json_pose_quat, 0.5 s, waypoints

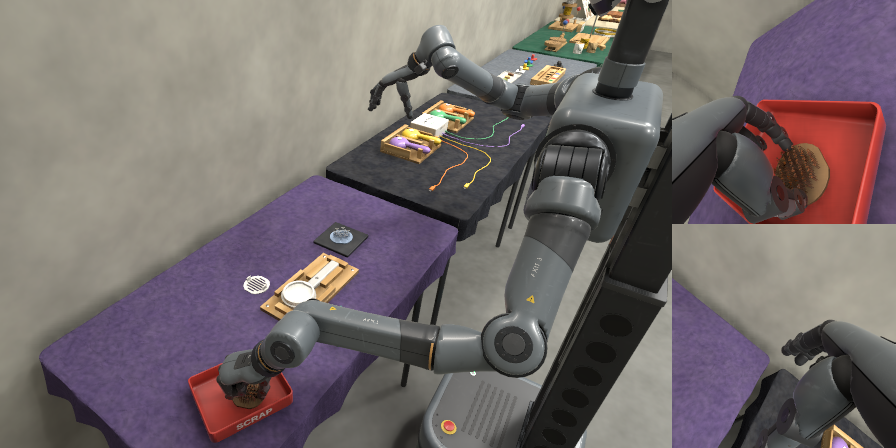R 572 -166 335, 0 0 -100, 100 0 0, 96, tips 17 -13 122, 29 106 123, 6 107 125, -18 107 121. L 477 611 28, 0 0 -100, -92 -39 0, 28, tips 17 -16 123, 26 -75 125, 6 -45 63, -14 -42 56. Camera 55 984 825, 42 -70 -58, -85 -53 2
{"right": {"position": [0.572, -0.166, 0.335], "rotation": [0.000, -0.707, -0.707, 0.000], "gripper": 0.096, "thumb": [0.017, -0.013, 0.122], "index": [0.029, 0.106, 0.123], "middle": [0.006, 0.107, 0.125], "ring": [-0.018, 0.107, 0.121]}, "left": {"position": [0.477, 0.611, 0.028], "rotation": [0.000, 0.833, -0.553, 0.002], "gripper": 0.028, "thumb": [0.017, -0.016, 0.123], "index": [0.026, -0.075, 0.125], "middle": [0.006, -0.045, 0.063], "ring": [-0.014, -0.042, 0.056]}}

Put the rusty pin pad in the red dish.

{"left": {"gripper": 0.033, "thumb": [0.017, -0.012, 0.123], "index": [0.026, -0.079, 0.125], "middle": [0.006, -0.044, 0.064], "ring": [-0.013, -0.043, 0.056]}}
